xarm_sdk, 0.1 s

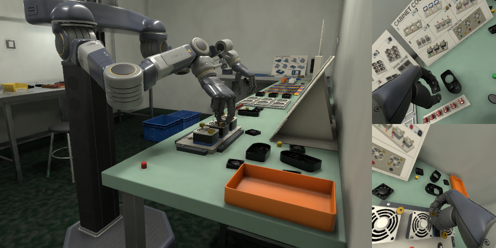R 512 -52 69, 0 0 -100, 92 -40 0, 6, tips 16 36 124, 24 54 124, 6 60 126, -10 43 56, -22 42 51. L 450 405 98, 0 0 -100, -100 0 0, 22, tips 16 -28 125, 24 -65 125, 6 -65 125, -10 -40 66, -22 -40 59. Base. Camera 774 -791 267, -45 85 -26, 88 47 0
right.set_servo_cartesian([511.8, -52.0, 69.1, 179.8, 0.1, 66.4])
right.set_gripper_position(52)
right.move_thumb(16.1, 36.1, 124.2)
right.move_index(23.6, 53.7, 124.2)
right.move_middle(6.3, 60.3, 125.8)
right.move_ring(-10.3, 42.6, 56.0)
right.move_little(-21.7, 41.6, 51.0)
left.set_servo_cartesian([449.7, 405.4, 98.1, -180.0, -0.3, -89.9])
left.set_gripper_position(198)
left.move_thumb(15.6, -28.1, 124.7)
left.move_index(23.7, -65.4, 125.3)
left.move_middle(6.3, -65.4, 124.8)
left.move_ring(-9.8, -40.2, 66.1)
left.move_little(-21.6, -39.6, 59.4)
base.move(0.0, 0.0, 0.0)

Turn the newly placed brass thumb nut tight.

right.set_servo_cartesian([511.4, -53.9, 69.0, 179.9, 0.3, 66.5])
right.set_gripper_position(70)
right.move_thumb(16.1, 34.1, 124.2)
right.move_index(23.6, 55.7, 125.1)
right.move_middle(6.3, 62.3, 125.8)
right.move_ring(-10.5, 42.9, 55.8)
right.move_little(-21.1, 40.8, 51.4)
left.set_servo_cartesian([449.6, 405.0, 98.2, -179.9, -0.2, -89.9])
left.set_gripper_position(194)
left.move_thumb(15.5, -28.2, 124.7)
left.move_index(23.7, -65.3, 125.3)
left.move_middle(6.3, -65.6, 124.9)
left.move_ring(-9.8, -40.1, 65.6)
left.move_little(-21.0, -39.6, 58.9)
base.move(-0.1, 0.0, 0.0)
